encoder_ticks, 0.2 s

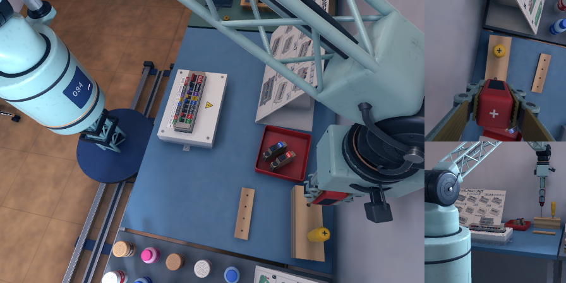R joints 17 56 59 -1 64 -110, 1002 -297 219, 2 -2 -100, -100 -7 -1, 41. Torso joints 163. Camera 838 -455 794, -17 38 -91, 97 20 -10
2239,2686,2719,2039,2773,793,41,163

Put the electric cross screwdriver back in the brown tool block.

2239,2698,2732,2039,2747,793,32,163
